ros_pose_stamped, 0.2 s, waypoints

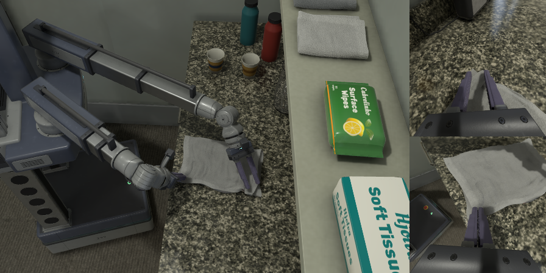R 441 -468 20, 49 36 -79, 60 -80 0, 2. L 663 -569 49, 17 -72 -67, -97 -23 0, 28. Camera 364 -1160 1174, 14 58 -80, 97 -25 -1
right_pose: {position: {x: 0.4412, y: -0.4682, z: 0.0202}, orientation: {x: -0.899, y: -0.300, z: -0.304, w: 0.101}}
right_gripper: {position: 0.0019}
left_pose: {position: {x: 0.6627, y: -0.5688, z: 0.0490}, orientation: {x: 0.719, y: -0.566, z: 0.316, w: 0.250}}
left_gripper: {position: 0.0282}

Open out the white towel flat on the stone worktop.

right_pose: {position: {x: 0.4412, y: -0.4680, z: 0.0196}, orientation: {x: -0.897, y: -0.300, z: -0.309, w: 0.101}}
right_gripper: {position: 0.0060}
left_pose: {position: {x: 0.6584, y: -0.5567, z: 0.0598}, orientation: {x: 0.701, y: -0.566, z: 0.338, w: 0.271}}
left_gripper: {position: 0.0422}
